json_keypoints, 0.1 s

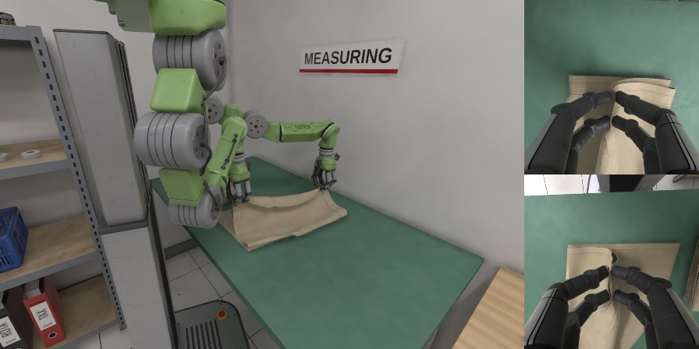R 217 12 139, 2 2 -100, -28 96 1, 0, tips 18 -9 144, 18 7 144, -18 8 144, -18 -8 145. L 628 95 91, 1 -2 -100, 28 -96 2, 0, tips 18 9 144, 18 -7 144, -18 -8 144, -18 7 144. Base. Camera 25 -747 566, 32 86 -39, 94 -34 1
{"right": {"points": [214.0, 10.1, 259.2, 219.7, 2.4, 139.1, 214.1, 21.6, 139.3], "thumb": [18.2, -9.1, 144.3], "index": [18.4, 6.7, 143.9], "middle": [-18.4, 8.0, 144.3], "ring": [-18.4, -8.3, 144.8]}, "left": {"points": [626.6, 97.4, 210.5, 630.7, 84.9, 90.8, 624.9, 104.4, 90.3], "thumb": [18.4, 9.5, 144.5], "index": [18.4, -6.9, 143.8], "middle": [-18.4, -7.9, 144.1], "ring": [-18.4, 7.5, 144.2]}, "base": [0.0, 0.0, 0.000]}

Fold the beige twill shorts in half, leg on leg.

{"right": {"points": [209.7, 30.4, 245.8, 215.0, 19.5, 126.0, 209.4, 38.7, 125.7], "thumb": [18.4, 17.8, 127.3], "index": [18.4, -30.5, 116.3], "middle": [-18.4, -30.2, 116.7], "ring": [-18.4, 31.0, 116.1]}, "left": {"points": [624.5, 106.5, 204.6, 628.4, 93.2, 85.0, 622.7, 112.4, 84.4], "thumb": [18.4, -17.4, 127.8], "index": [18.4, 29.9, 117.0], "middle": [-18.4, 29.4, 116.5], "ring": [-18.4, -30.2, 116.5]}}
